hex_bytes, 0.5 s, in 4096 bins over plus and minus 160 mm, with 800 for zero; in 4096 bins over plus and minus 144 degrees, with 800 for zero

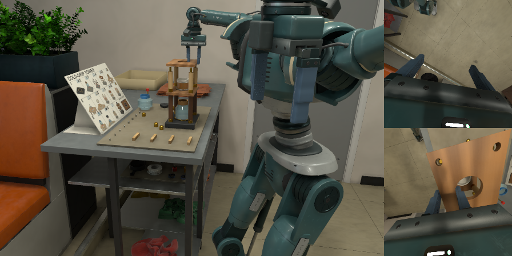R 11 214 1509, 1 100 0, -99 1 16, 35. L 126 122 455, 0 100 0, 27 0 -96, 110. Base. Camera 534, 1 34 94, 100 -2 0

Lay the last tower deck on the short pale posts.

7ED81C83C7F8803807FF1800800800800800800000800800800
